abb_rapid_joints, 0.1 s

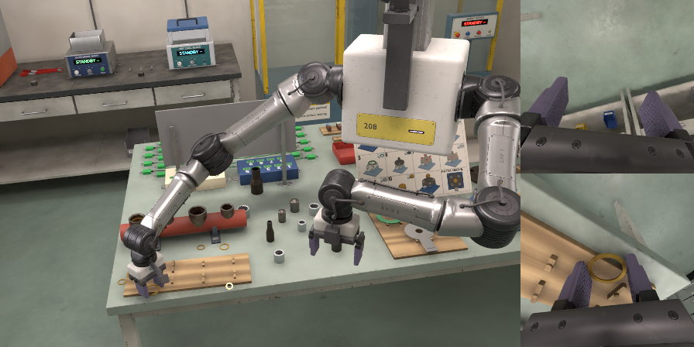R joints 36 51 -49 47 -110 66 -87, 487 -602 22, 0 0 -100, 97 -26 0, 47. L joints 71 10 -82 99 72 -97 86, 445 -54 271, 0 0 -100, 0 100 0, 94. Torso joints 470. Base. Camera 1378 212 1045, -78 -38 -50, -41 91 -6
T_ROB_R: MoveAbsJ [36.4,51.3,-49.0,46.8,-109.8,66.0,-86.8], vmax, fine, tool0;
T_ROB_R: g_MoveTo 46.9;
T_ROB_L: MoveAbsJ [71.0,9.8,-81.7,98.7,72.1,-97.5,86.4], vmax, fine, tool0;
T_ROB_L: g_MoveTo 94.0;
Set_torso [470.0];
Set_base [0.0,0.0,0.0];

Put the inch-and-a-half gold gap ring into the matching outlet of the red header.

T_ROB_R: MoveAbsJ [36.1,52.3,-49.0,48.5,-109.6,66.5,-86.0], vmax, fine, tool0;
T_ROB_R: g_MoveTo 43.0;
Set_base [-0.1,-0.1,0.0];
